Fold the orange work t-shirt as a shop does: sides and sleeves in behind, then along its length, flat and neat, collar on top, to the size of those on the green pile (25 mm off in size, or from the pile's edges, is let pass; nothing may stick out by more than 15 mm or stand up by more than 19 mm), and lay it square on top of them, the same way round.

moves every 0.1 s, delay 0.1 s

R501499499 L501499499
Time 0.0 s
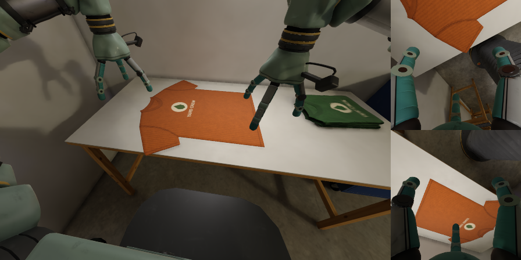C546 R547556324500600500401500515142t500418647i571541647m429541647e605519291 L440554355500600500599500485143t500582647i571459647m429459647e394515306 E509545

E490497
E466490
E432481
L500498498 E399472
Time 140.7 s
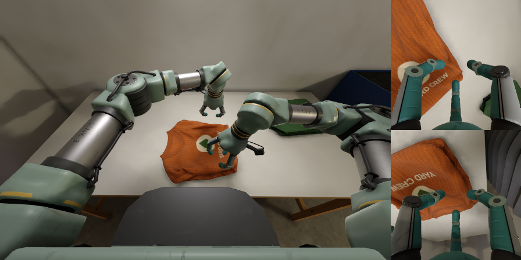C549 R520611315474597504424482437049t500467647i528516646m472516647e606561306 L518609378504594533512467594050t500533647i528483646m472483647e455550324 E500548

R458493503501494495500 L456490499495507501500
R457494503501494495500 L455492499495508501500e463498500
R457495503501494495500e448486522 L455493499495508501500e464501499
R456497502501493494500 L454496499495508501500
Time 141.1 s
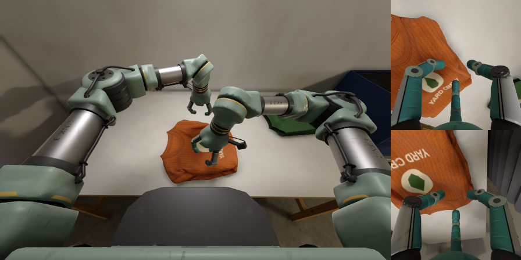C549 R506609317480598503428487432049t500467647i528516646m472516647e590558316 L504606378506596527520472594050t500533647i528483646m472483647e443547324 E500548

R456497502501493494500 L454497500495508501500
R456498502500492494500 L455498499495508502500
R457499502500492495500 L456499498496508503500
R458499502500492495500 L457498498496508503500
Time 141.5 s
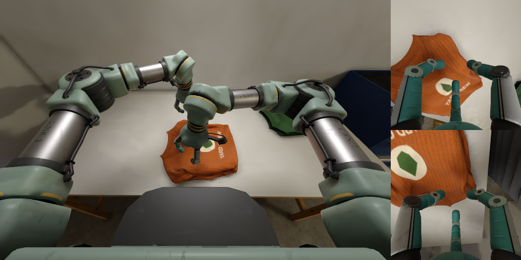C549 R492608318486599502433492426049t500467647i528516646m472516647e572553322 L489606378506597521529478593050t500533647i528483646m472483647e431547323 E500548

R459500502500492495500 L458499498496507503500
R460500501500493495500 L458500498496507503500
R461501501500493496500 L460501498496507504500
R463501501500493496500 L461501498497507504500
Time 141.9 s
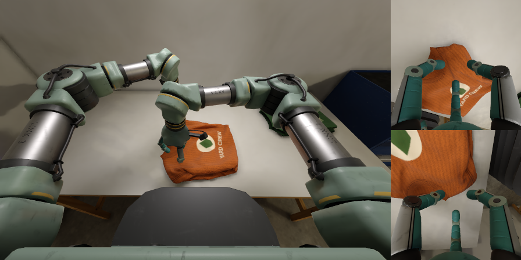C549 R479609319492600501440496420049t500467647i528516646m472516647e555550324 L475606378505599517538483591050t500533647i528483646m472483647e421546321 E500548

R465501501500494496500 L464501497497507503500
R468502501500494496500 L466501497497506503500
R469502500500494497500 L468502497497506503500
R472502500500495497500 L471502497497506503500
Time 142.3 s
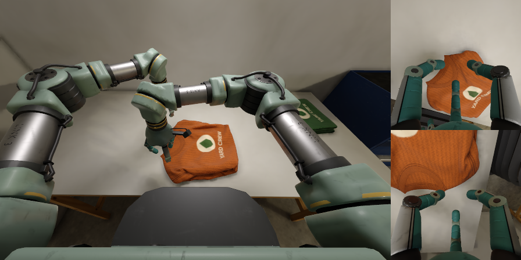C549 R468610319497600500445498416049t500467647i528516646m472516647e541548323 L463607378502599513545488588050t500533647i528483646m472483647e414545319 E500548

R475502500500495497500 L474503498498505502500
R484501500 L483501498
L491500499
R498499499
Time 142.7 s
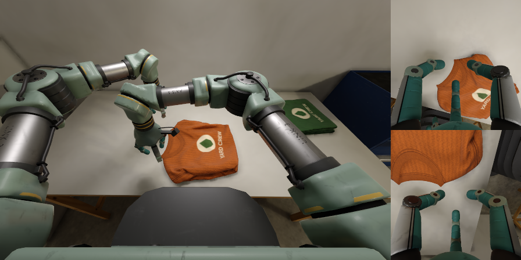C549 R460611320501600499450500414049t500467647i528516646m472516647e530547321 L455608377501599511550490586050t500533647i528483646m472483647e410544317 E500548

hold
hold
hold
hold
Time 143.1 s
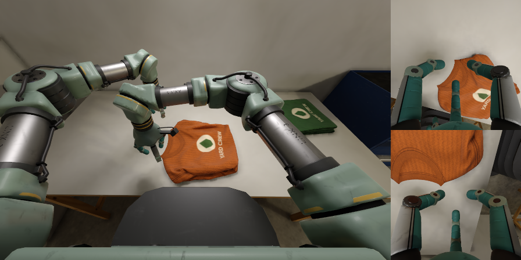C549 R459611320500600499450500413049t500467647i528516646m472516647e529547321 L455608377501599510550491586050t500533647i528483646m472483647e409544317 E500548

hold
R502499499 L502499498
hold
hold
hold
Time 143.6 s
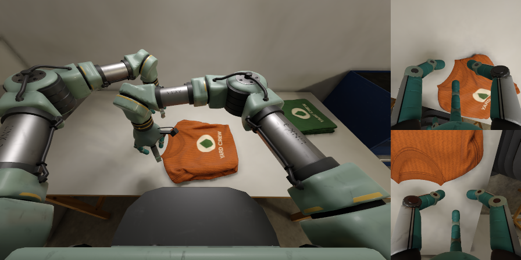C549 R460611320500600499450500413049t500467647i528516646m472516647e530547321 L455609377501599510550490586050t500533647i528483646m472483647e409545317 E500548

hold
R501500498i501500500m499500500 L502500498499507501500m499500500
R502501498500499500500t500499500i501501500m499501500 L502501498499514501500t500501500i501500500
R502502498500498500500 L503502498499520501500
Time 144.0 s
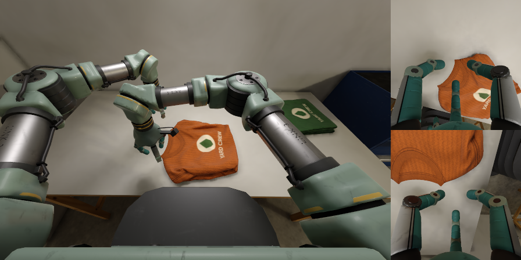C549 R460611320500600499450500413050t500467647i528516646m471516647e530547321 L455609377501599510553491584051t500533647i528483646m471483647e409545317 E500548

R503503498500497500500t500499500i501501500m499501500 L503503498500522501500i501499500
R503503498501497500500t500499500 L503504498500522501500
R503504498501497500500 L503504498500522501500t500501500i501499500m499500500
R503504498500497500500 L504504498500522501500
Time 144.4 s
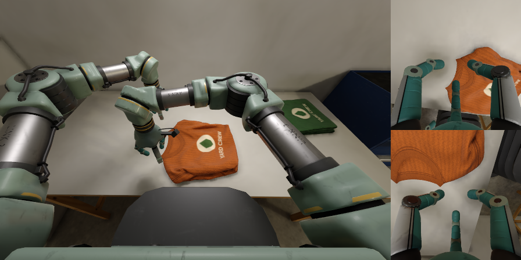C549 R460612319500600500453500412052t500466647i529517646m471517647e530548321 L456610377502600509572492569052t500534647i529483646m471483647e410545317 E500548

R502504498500497500500t500499500i501500500m499500500 L504505497500522502500m499499500
R503504498500497500500 L504505497500522502500
R503505498500496500500t500499500 L504506497499522502500t500501500i501500500m499499500
R503505498500496500500 L504505498499522501500
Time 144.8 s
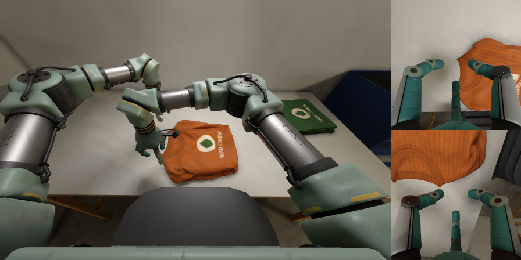C549 R461614319501600500456500410054t500465647i530517646m470517647e530549321 L457612376502600508587494549054t500535647i530482646m470482647e410545317 E500548

R502505498500496501500 L504506498499522501500
R502505498500496501500 L503506498500522501500
R503505498500496500500 L503506497500522501500
R503506498500496500500 L504506497500522501500
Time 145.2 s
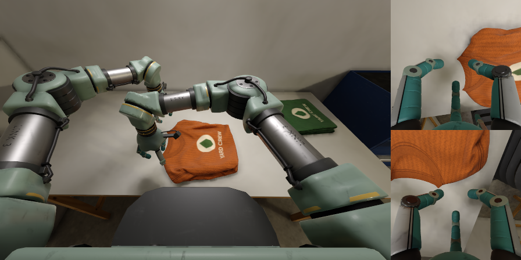C549 R461616319500600500460500408054t500465647i530517646m470517647e531550321 L458615376503600507597495526055t500536647i531482646m469482647e411546318 E500548

R503506497500496500500 L504506497499522501500
R503506497500496500500 L504506497499521501500
R503505498500496500500 L504506498500521501500
R503505498500496500500 L504506497500522501500
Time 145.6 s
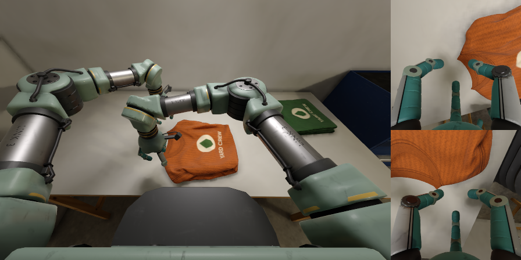C549 R462619318500600500464500407054t500465647i530517646m470517647e531552321 L459617376504600505600496501055t500536647i531482646m469482647e412546318 E500548

R503506498500496500500 L504506497500522502500
R503506498500496500500 L504506497499522502500
R503506498500496500500 L504506497499522501500
R503505498500496500500 L504506498500522501500
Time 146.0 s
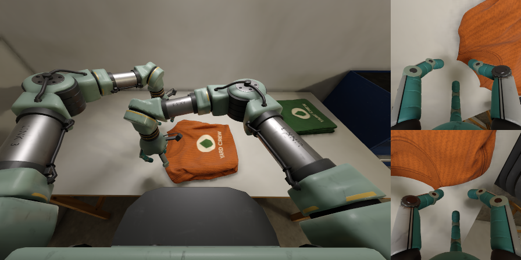C549 R462621318500600500469500405054t500465647i530517646m470517647e532553322 L460620375503600504597498476055t500536647i531482646m469482647e414547319 E500548

R503505498500496500500 L504507498500522501500
R503505498501496500500 L504507497500522501500
R503506498501497500500 L504506497499522501500
R503505498500497500500 L504506497499522501500
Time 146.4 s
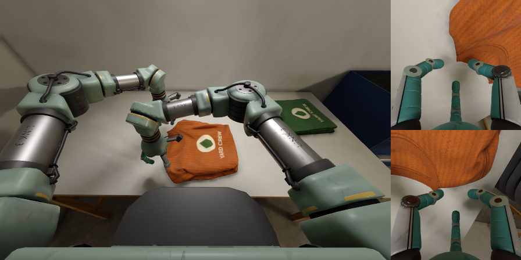C549 R463623318501600500473500404054t500465647i530517646m470517647e532554322 L461623375503600502588499453055t500536647i531482646m469482647e415548319 E500548

R503505498500497500500 L504505498500522501500
R503504498500496501500 L504505498500521502500
R502505498 L504505498500521502500
R502504498500497500500 L504505497499522502500
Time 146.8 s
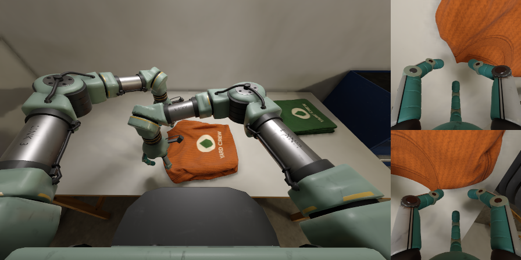C549 R464625317500600500477500403054t500465647i530517646m470517647e533555322 L462625374502600501574500432055t500536647i531482646m469482647e417549320 E500548

R502504498500497500500 L503505497499522501500
R502504498500497500500 L503504497500522501500
R502504498500497500500 L503504498500522501500
R503503498500497500500 L503503498500522501500
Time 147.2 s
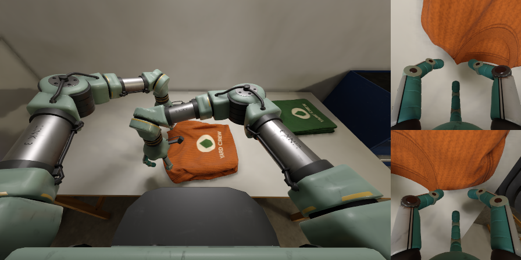C549 R464627317500600500480500402054t500465647i530517646m470517647e533556322 L462627374501600500554500416055t500536647i531482646m469482647e419549321 E500548

R503503498 L503504498499521501500
R503505498 L503505498500515501500
R502508499 L503508497500510501500
R502511499 L502511497500505500500
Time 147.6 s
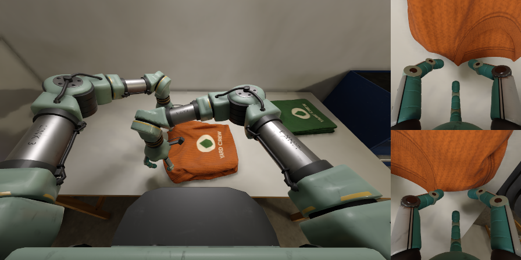C549 R465629317500600500482500402054t500465647i530517646m470517647e533557322 L463629374500600500535500406055t500536647i531482646m469482647e420550321 E500548

R501513499 L502513497500504500500
R501515499 L502515497500503500500
R502517499 L503516497500503500500
R502517499 L503517497500503500500
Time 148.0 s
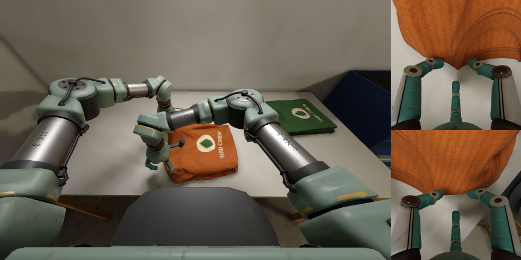C549 R465634317500600500482500402054t500465647i530517646m470517647e533560322 L464634373500600500530500405055t500536647i531482646m469482647e421552321 E500548

R503516499 L502516497500503500500
R502514499 L502514497500503500500
R502512499 L502511497501503500500
L502506498
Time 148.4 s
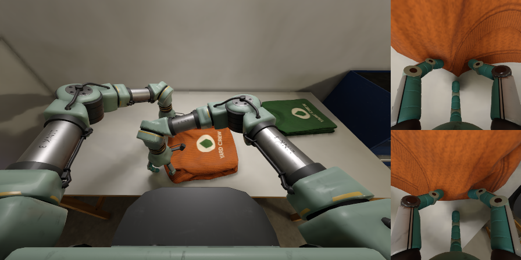C549 R465639317500600500482500402054t500465647i530517646m470517647e533564321 L464639373500600499527500404055t500536647i531482646m469482647e422556321 E500548

hold
Ri500501501 L500503498
R501503499
L500503498499500501500i502500501
hold
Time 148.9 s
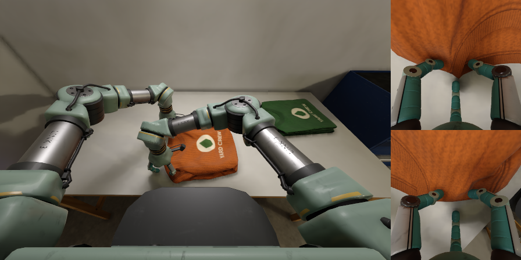C549 R465640317501600500482500402054t500465646i530517646m470517647e533565322 L464640373500600501526501403055t500536646i530482646m469482647e421557322 E500548

Rt500499500i501501501
hold
Rt500502500i498499500m503498499 Lt500498500i499502500m503502499
Rt500506499i494497499m508496498 Lt500494499i493505499m509505498
Rt500509498i489494497m512493496 Lt500490498i488507497m513508496
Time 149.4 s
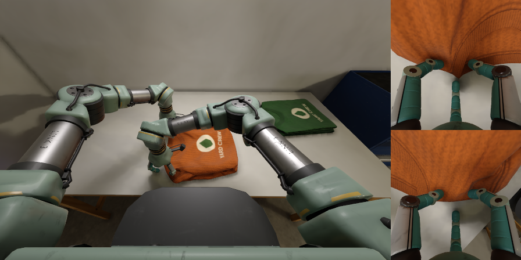C549 R465640317501600500482500402053t500465646i530517646m471517646e533565322 L464640373500600501526501403053t500535646i529482646m471483646e422557322 E500548

Rt500509498i489494497m511494497 Lt500490497i488507497m512507496
Rt500509498i490494497m509495497 Lt500491498i491506498m509505497
Rt500506499i495497499m504498499 L500501498t500495500i497502500m503502500
R502501497t500503500i499500501m500500501 Lt500498501i501500502m499499502
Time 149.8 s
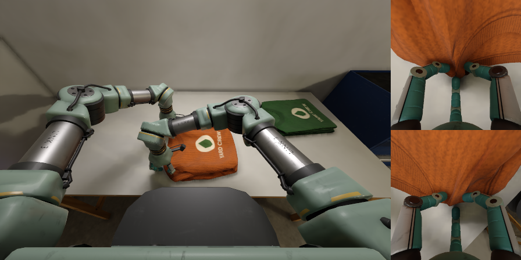C549 R465640318500600501482501402029t500473644i519511643m483510643e533565321 L464640373500600500526500403028t500526644i518490643m484490643e422557322 E500548

Rt500501501i502501502m498501502 Li503499502m497498502
R502501498t500500501i504502502m496502502 L501501499t500501501i504498502m496498502
Rt500498501i506503502m494504502 Lt500503501i506496502m494497502
Rt500496501i507504502m492504502 Lt500505501i508495502m493496502
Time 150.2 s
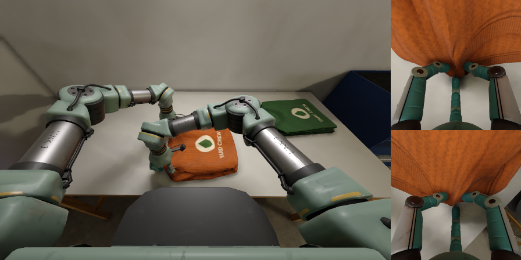C549 R465640318500600501482501402031t500474645i520511644m481511645e533565321 L465640373500600500526500403031t500525645i519489644m481489645e422557322 E500548

Rt500496502m494504502 Li508495502
Rt500495502i506504503m496502501 Lt500504502i508496503m496498501
Rt500497501i504503502m499501500 Lt500502501i504498502m501500500
Rt500501500i498499500m504497499 Lt500498499i498501500m505503498
R503503499t500505499i493496498m509495497 L502502498t500494498i493504498m510506497
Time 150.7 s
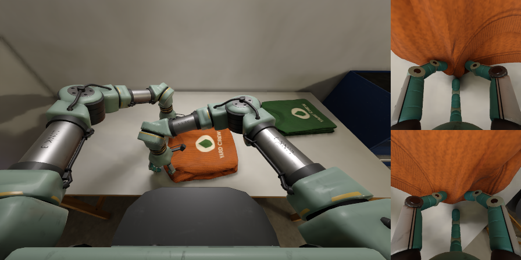C548 R465640318500600500482500402041t500471646i524513645m475515646e533565322 L465640373500600500526500403041t500529646i524486645m475485647e422557322 E500548

Rt500507498i492495497m510494496 Li493504498
Ri494496498m507496497
Rt500503500i498499500m502499500 L500501498i498501500m501501500
Rt500500501i502501502m498501502 Lt500499501i501500502m499499501
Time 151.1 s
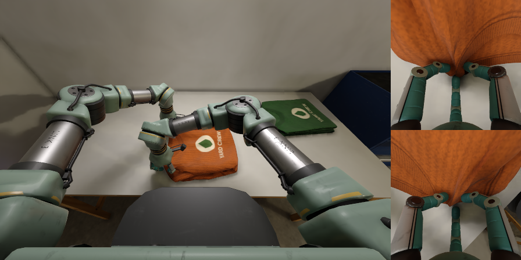C549 R466640318500600501482501402026t500476644i517510643m484509643e533565321 L465640373500600500526500403027t500525645i517490644m484491644e422557322 E500548

Rt500501501i501501502m498501502
Ri501501501 L501501499i502499501m498499501
R502502498t500505499i497498499m504498499 Lt500495499i497502499m503502499
R503502498 Lt500496499i498501499m503502499
Rt500504499m503498499 Li499501500m502501499
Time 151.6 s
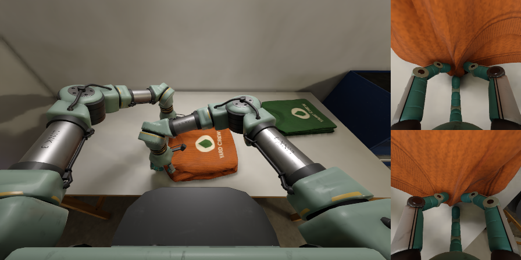C549 R466640318500600501482501402026t500476645i517510644m483510645e533565322 L465640373499600500526500403027t500525646i517490644m483490645e422557322 E500548

Rt500506499i495497498m505497498 L501501499t500494498i496503498m505503498
Rt500506499i495497498m505497498 Lt500493498i495503498m505503498
R502501498t500510497i490495496m509495496 L502501499t500489496i489506495m510506495
Rt500510497i491495496m508495496 Lt500488496i488506495m511506494
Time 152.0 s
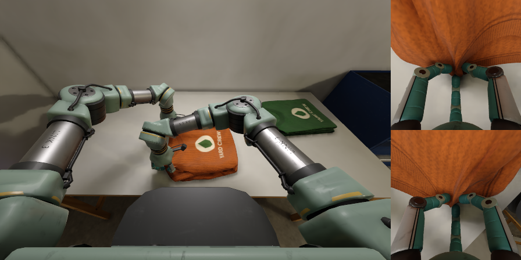C549 R466640318500600501482501402016t500480644i513507643m488507643e534565322 L465640372499600500526500403019t500521644i514492643m488493643e423557322 E500548

R503501497t500510497i491495496m508495496 L502500498t500487495i487507493m513507493
Rt500506498i495497498m505497498 Li490505495m510505495
R502500498t500503500i499499501m501499501 L502499498t500494498i492504497m508504497
Rt500501501i502500502m498500502 Lt500496499i495502498m505502498
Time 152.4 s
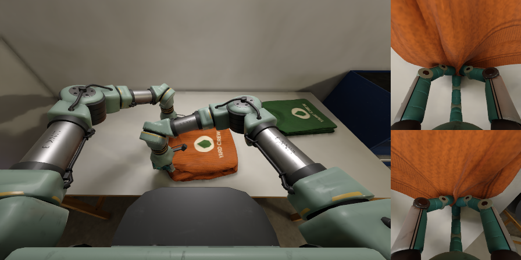C549 R467640318500600500482500402002t500486643i506504640m494504640e534565321 L466641372499600500526500403006t500514643i509496641m492496641e423557322 E500548

Rt500500501i504501503m497501503 Lt500498500i497501500m503501500
Rt500499501i504502502m496502502 Lt500500501i500499501m501499501
R502501498t500499501i504501502m497502502 Lt500499500i499500500
Rt500497502i505502502m495502502 Lt500499500i499500500
R503501498m497501502 L502500498t500496499i495502498m505502498
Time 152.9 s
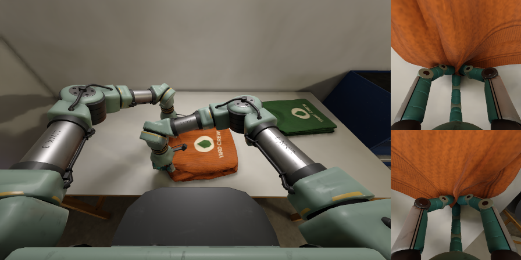C549 R467640318500600500482500402008t500486644i509506643m490506644e535565322 L466640372499600500526500403008t500514644i509495643m491495643e423557322 E500548

Rt500500501i499499500m502498499 Lt500495499i494503498m506503497
Rt500503499i495497498m507496497 Lt500495498
hold
Rt500506498i491495496m509494495 L502501499t500493497i491505495m509505495
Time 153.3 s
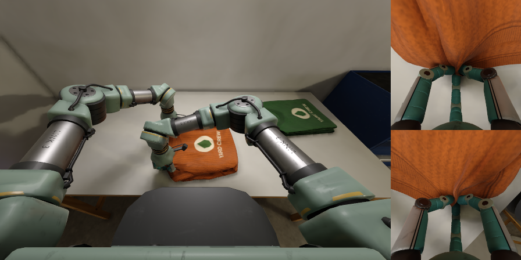C549 R467640318500600500482500402006t500487644i509505643m492505644e535565322 L466640372499600500526500403006t500513644i509495643m491496643e423557322 E500548

R502501498t500507497i491494495m509494495 Lm510505495
R503501498t500512494i486491490m514491490 Lt500487494i485509491m516508490
Ri487491491m514491490 L502500498t500485492i483510488m519510487
R503501499t500517491i482488486m518488485 L503500498t500483490i479512485m522511484
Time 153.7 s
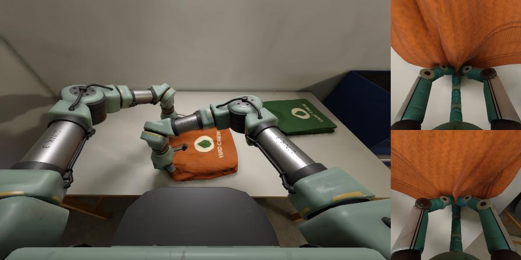C549 R467640318500600500482500402002t500488644i506505642m495504643e535565322 L466640372499600500526500403005t500513644i508496643m492496643e423557322 E500548

Rt500517490i481488485m519488484 Lt500482490i479512484m522512484
Rt500517490m520487484
Rt500517490i481487485
Li478512484m522512483
R503501499 L502500499
hold
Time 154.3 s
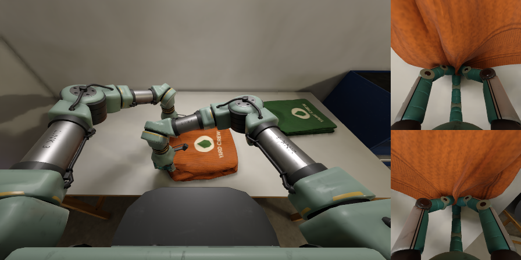C549 R467640318500600500482500402001t500488644i505505643m495504643e535565322 L467640372499600500526500403004t500512644i508496643m492496643e423557322 E500548

hold
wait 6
R503494498500500500500 L503494498501500500500
R504487498501500501500 L505487497501500499500
R505480498 L506480496502500499500
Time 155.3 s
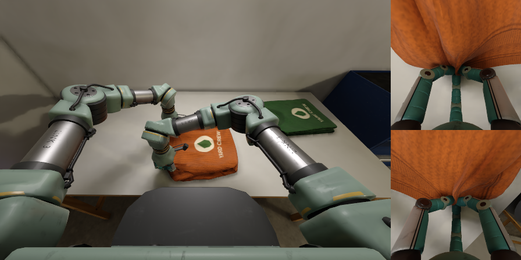C549 R468640318500600500482500402001t500488644i505505643m495504643e536565322 L467640372499600500526500403004t500512644i508496643m492497643e424557322 E500548

R505475498502500502500 L506475496503500499500
R506473497502500502500 L506472495503500499500
R506471497502500502500 L506471495503500499500m523512483
R507469498502499502500 L507468496503500499500
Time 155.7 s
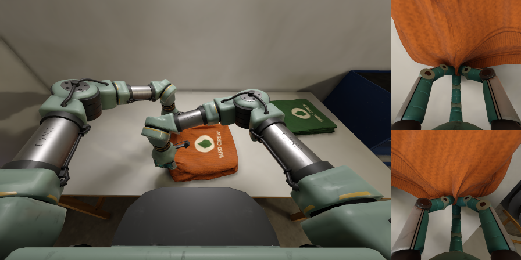C549 R469633318499600502482502402001t500488644i505505643m495504643e538560323 L469634371500600503526503403004t500511644i508496643m492497643e421552321 E500548

R508468499502499503500 L508467496504500499500
R508466498502500503500 L508465496504500499500
R509465498503500503500 L508465495504500499500
R508463498503500503500 L508463494504500499500e494484496
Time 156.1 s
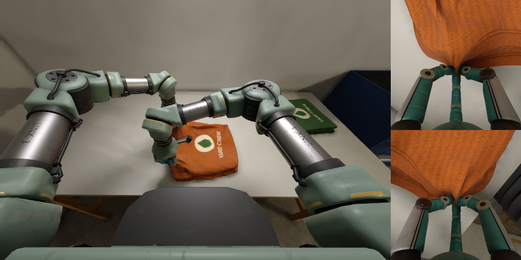C549 R471624318496600504483504402001t500488644i505505643m495504643e543554323 L471623370502600507526506404004t500511644i508496643m492497643e419545320 E500548

R509462498503500503500 L508462494504500498500e495482496
R509460498503500503500 L509460494504500498500e496482496
R509459498503500503500 L509459495504500498500
R509458498503500503500 L510458494505500499500
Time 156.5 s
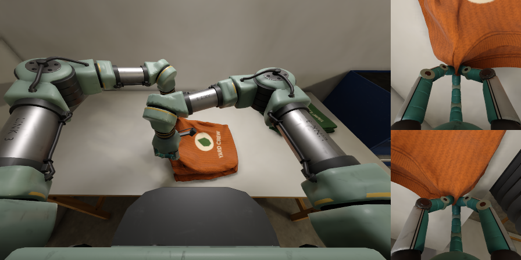C549 R474611317492599508482506402001t500488644i505505643m495504643e547546324 L473611369504599512526510404004t500511644i508496643m492497643e417539319 E500548

R510458497503500503500 L509457494505500499500
R510457497503499503500 L510457494505500499500
R510456497503499503500 L509456495505500498500
R510456496503499503500 L510455495505501498500
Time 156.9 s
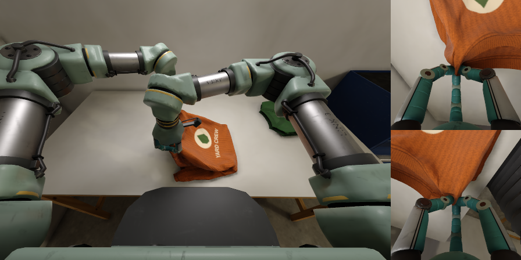C549 R476598317489599511482509402001t500488644i505505643m495504643e552537323 L476598367505598517526515405004t500511644i508496643m492497643e416531317 E500548

R510455496503500503500 L510455496505501498500
R510455496503500503500t500518490 L510454496505501499500
R510454496503499503500 L510454496505500499500
R510454496504499503500 L510454495505500498500
